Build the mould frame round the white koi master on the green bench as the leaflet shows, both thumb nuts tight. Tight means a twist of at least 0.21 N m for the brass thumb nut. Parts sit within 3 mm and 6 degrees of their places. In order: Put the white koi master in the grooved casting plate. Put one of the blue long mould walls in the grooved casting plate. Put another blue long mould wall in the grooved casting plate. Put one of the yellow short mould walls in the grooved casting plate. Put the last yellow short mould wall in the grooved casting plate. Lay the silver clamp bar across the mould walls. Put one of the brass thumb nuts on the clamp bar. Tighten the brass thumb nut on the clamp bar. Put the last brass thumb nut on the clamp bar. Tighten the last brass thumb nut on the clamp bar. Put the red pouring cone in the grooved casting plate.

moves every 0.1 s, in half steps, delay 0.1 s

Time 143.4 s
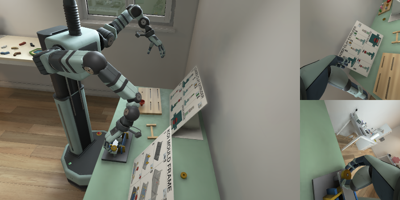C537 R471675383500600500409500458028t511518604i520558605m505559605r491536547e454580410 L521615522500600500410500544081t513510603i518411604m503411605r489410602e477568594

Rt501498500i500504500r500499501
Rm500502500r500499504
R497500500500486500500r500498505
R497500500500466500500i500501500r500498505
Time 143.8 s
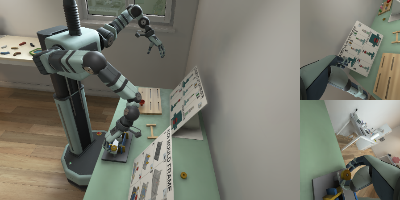C537 R471675383500600500411500455034t512515604i520562605m505562605r491535550e454579410 L521615522500600500410500544081t513510603i518411604m503411605r489410602e477568594

R497498500500438500500r500499504
R497498500499412499500r500500503
R499498501500396497500
R499500501501392499500
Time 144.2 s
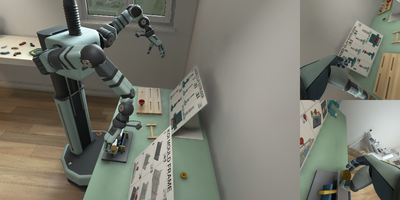C537 R471675383500600500450500413034t512515604i520562605m505563605r491534554e452571412 L520615522500600500410500544081t513510603i518411604m503411605r489410602e477568594

R497500500500392500500r500500501
R497498500499392499500
R499496499500396497500e462472462
R499498499500400497500
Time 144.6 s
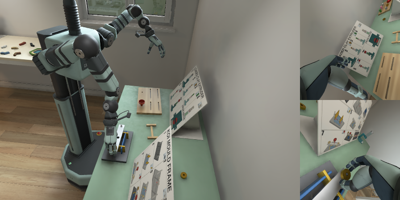C537 R471675384499600500525501403034t512515604i520562605m505563605r491534555e446563409 L521615522500600500410500544081t513510603i518411604m503411605r489410602e477568594

R497498497499408499500
R497498497499414499500e440486439
R499498496499418499500
R500496497499418499500
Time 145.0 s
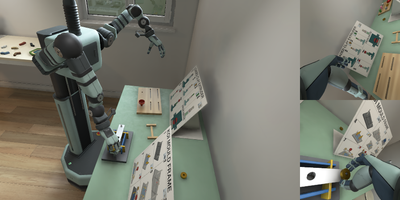C537 R471675384499600500578501437034t512515604i520562605m505563605r491534555e433560397 L520615522500600500410500544081t513510603i518411604m503411605r489410602e477568594

R500498497500416497500
R499498496501412499500
R499500496500402500500
R499500499499394499500
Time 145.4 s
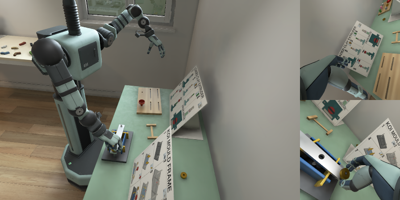C537 R471675383499600500600501495034t512515604i520562605m505563605r491534555e423563387 L520615522500600500410500544081t513510603i518411604m503411605r489410602e477568594

R500500500499390499500
R499498501500390500500
R499498501500390500500
R497500500500392500500
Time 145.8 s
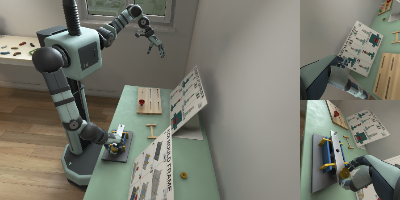C537 R471675383500600500574500568034t512515604i520562605m505563605r491534555e426569385 L520615522500600500410500544081t513510603i518411604m503411605r489410602e477568594

R497500503500392500500
R497500503500392500500
R497500503500390500500
R496500501500392500500
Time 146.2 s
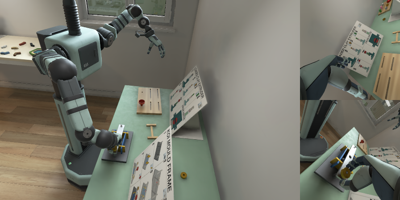C537 R471675383501600500504500600034t512515604i520563605m505563605r491534555e436580387 L520615522500600500410500544081t513510603i518411604m503411605r489410602e477568594

R496500501499392501500
R496500501499392501500
R496500504500392500500
R496500504500398500500
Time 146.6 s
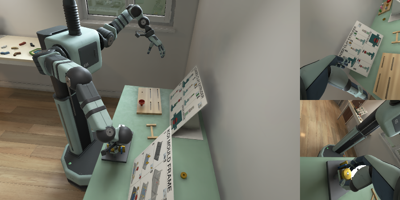C537 R471675383500600500433500574034t512515604i520563605m505563605r491534555e446589395 L520615522500600500410500544081t513510603i518411604m503411605r489410602e477568594

R497500503500420500500e549508561
R497500503500448500500
R496498501500474500500
hold
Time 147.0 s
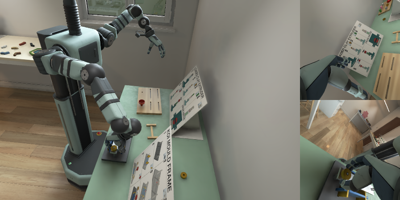C537 R471675383500600500408500539034t512515604i520563605m505563605r491534555e453590405 L521615522500600500410500544081t513510603i518411604m503411605r489410602e477568594

hold
hold
Rt501502500i500499500m500498500
Rt501504500i500496500m500495500
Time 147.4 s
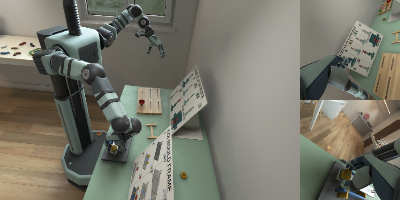C537 R471675383500600500408500539034t512516604i520562605m505562605r491534555e453590405 L520615522500600500410500544081t513510603i518411604m503411605r489410602e477568594

Rm500495500
Rt500504500i500496500m500495500
Rt500504500i500496500m500495500
Ri500496500m500500499
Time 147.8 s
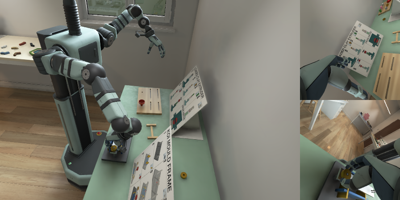C537 R471675383500600500408500539024t513520604i520557605m505558606r491534555e453590405 L520615522500600500410500544081t513510603i518411604m503411605r489410602e477568594

Rt500498500i500496500m500500499
hold
Rt500505499i499498499m500495499
Rt501510498i499496499m500493499r500500497
Rt501512498i499495499m500493499
Rt501509498i499496499m500494498
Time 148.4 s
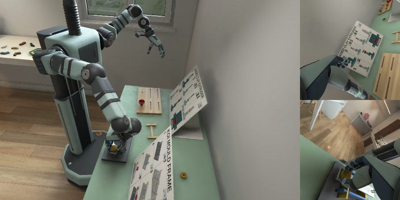C537 R471675383500600500408500539022t513521604i520555605m505557605r491534554e453590405 L520615522500600500410500544081t513510603i518411604m503411605r489410602e477568594

R497500500499506499500r500500498
R497500500499524499500r500500498
R497500500500548500500r500500498
R499500499500578500500t500510498i499495499m499493498r500500498
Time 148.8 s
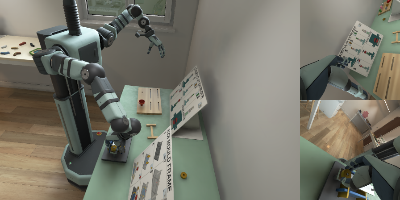C537 R471675383500600500413500549022t513522604i520555605m506557605r491534551e450589401 L520615522500600500410500544081t513510603i518411604m503411605r489410602e477568594

R499498499500600500500t500511498r500501498
R499498499500610500500t501512497i499494498m500492497r500501498
R500498497500612500500t501511497i499493498m500491497r500501498
R501498499500612500500
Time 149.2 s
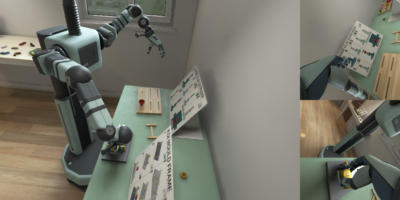C537 R471675383499600500466500594021t513523604i520556605m505558606r491535549e439584389 L520615522500600500410500544081t513510603i518411604m503411605r489410602e477568594

R503498497501614499500
R502496496500614497500t500510497r500501499
R502496496499614499500
R502496496500612500500
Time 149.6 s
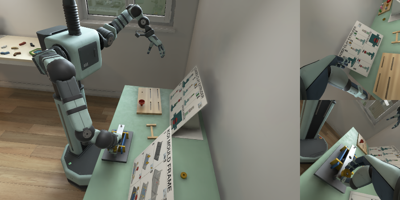C537 R471675384500600501545499589021t514523604i520556605m505558606r491536547e429573385 L520615522500600500410500544081t513510603i518411604m503411605r489410602e477568594

R500496494500612500500
R500496494499612499500
R499496493497606500500t498511497
R497496494497582500500
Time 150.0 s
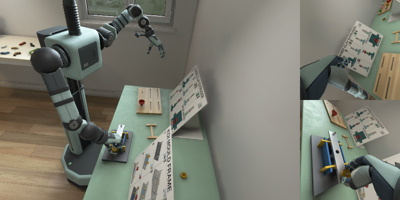C537 R471676384500600501595500531022t514522604i520556605m505557605r491536547e422565385 L520615522500600500410500544081t513510603i518411604m503411605r489410602e477568594

R497496494499554499500
R497496494499528499500
hold
hold
